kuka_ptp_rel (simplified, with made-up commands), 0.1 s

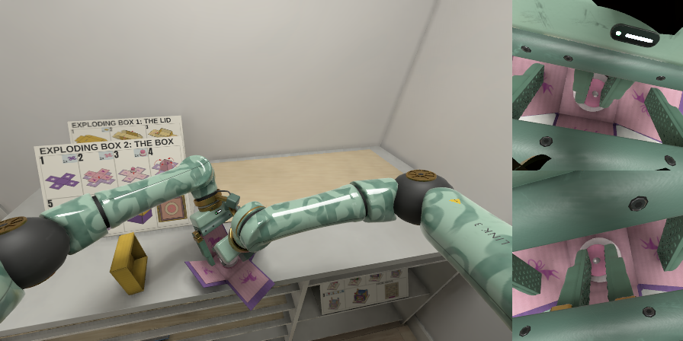R joints 91 23 -102 107 70 -71 81, 509 -2 54, 41 29 -87, 57 -82 0, 16. L joints 88 9 -88 62 140 -104 -62, 505 -4 74, -38 -26 -89, -57 82 0, 106. Torso joints 276. Base. Camera 178 -17 530, 81 -15 -56, -18 -98 0

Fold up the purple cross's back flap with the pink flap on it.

R: PTP_REL {A1 1.28, A2 0.57, A3 0.57, A4 1.30, A5 1.73, A6 -1.03, A7 0.38}
L: PTP_REL {A1 0.88, A2 0.00, A3 0.31, A4 -0.82, A5 1.28, A6 -1.46, A7 0.23}
